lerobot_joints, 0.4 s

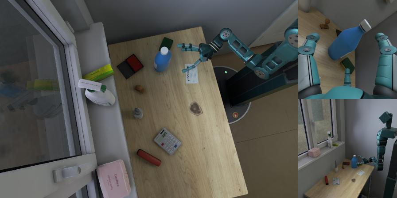R joints 54 -12 105 69 -92 4, 434 -134 182, 95 -9 -29, -3 -98 21, 148, tips 0 -85 152, 73 42 153, -73 42 153. Torso joints 813. Camera 698 298 1392, -3 -18 -98, -99 15 1
{"j1.pos": 54.1, "j2.pos": -12.3, "j3.pos": 105.0, "j4.pos": 69.0, "j5.pos": -91.7, "j6.pos": 3.8, "grip.pos": 100, "thumb_x.pos": 0.0, "thumb_y.pos": -84.7, "thumb_z.pos": 152.4, "index_x.pos": 73.1, "index_y.pos": 42.2, "index_z.pos": 152.7, "middle_x.pos": -72.7, "middle_y.pos": 42.0, "middle_z.pos": 152.6, "t1.pos": 813.4}

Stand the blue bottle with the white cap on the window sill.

{"j1.pos": 58.9, "j2.pos": -6.9, "j3.pos": 92.4, "j4.pos": 75.8, "j5.pos": -94.2, "j6.pos": 5.4, "grip.pos": 100, "thumb_x.pos": 0.0, "thumb_y.pos": -84.7, "thumb_z.pos": 152.4, "index_x.pos": 73.7, "index_y.pos": 42.0, "index_z.pos": 152.6, "middle_x.pos": -72.4, "middle_y.pos": 42.4, "middle_z.pos": 152.6, "t1.pos": 813.5}
